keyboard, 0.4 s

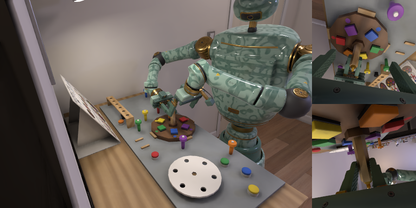R 55 448 802, 49 34 -81, 86 1 52, 24. L 91 385 712, -26 89 39, -84 0 -55, 110. Base. Camera 550, -2 45 89, 100 5 0

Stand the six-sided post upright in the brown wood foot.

R> f1 w1 z15
